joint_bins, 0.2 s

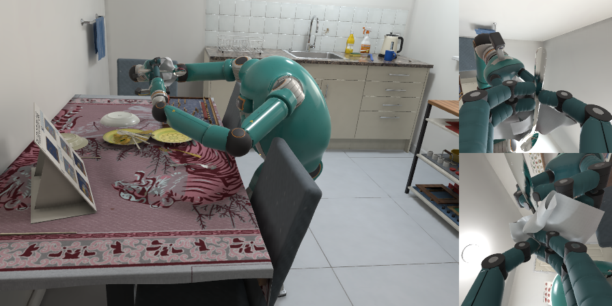R joints 89 56 -51 83 3 69 -80, 494 -18 392, -39 88 27, -23 20 -95, 0, tips 0 -4 145, 12 5 148, -12 3 148. L joints 76 53 -41 94 5 42 -101, 540 1 384, -1 -90 43, 0 43 90, 3, tips 0 12 130, 12 -8 130, -12 -7 130. Torso joints 398. Base. Camera 744 1532 690, -30 -87 -38, -95 31 6

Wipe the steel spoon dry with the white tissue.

128 131 128 129 129 110 113 0 128 128 128 128 128 128 128 128 128 128 128 128 128 128 128 128 0 128 128 128 128 128 128 128 128 128 127 128 128 128
